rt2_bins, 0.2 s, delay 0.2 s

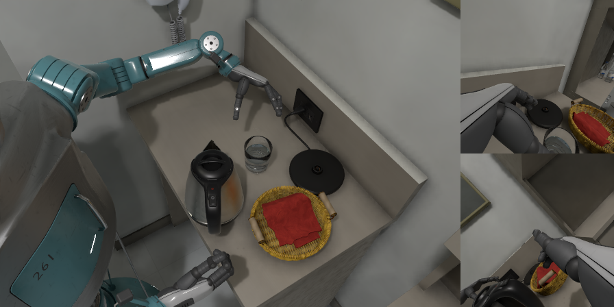R 347 110 163, -11 99 -5, 99 11 1, 0, tips 64 96 80, 23 80 105, 5 84 111. L 382 515 154, 29 -72 -63, -93 -37 0, 96, tips 15 12 123, 22 -105 124, 4 -107 125. Camera 483 -195 918, -15 59 -80, 97 24 0

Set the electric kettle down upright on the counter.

1 128 128 128 128 128 128 255 128 128 128 128 128 128 128 128 128 128 128 128 128 128 128 0 128 128 128 128 128 128 128 128 128
